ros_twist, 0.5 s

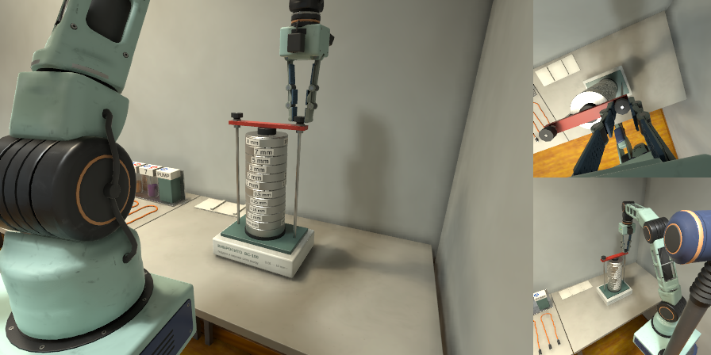R 518 -140 402, 0 0 -100, -22 -97 0, 29. Base. Camera -173 -297 465, 90 31 -31, 33 -94 2

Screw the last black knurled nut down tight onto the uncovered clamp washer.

twist: {linear: {x: 0.001, y: 0.001, z: 0.002}, angular: {x: 0.01, y: -0.01, z: -0.03}}
gripper: {position: 0.043}
cmd_vel: {linear: {x: 0.000, y: 0.000}, angular: {z: 0.000}}
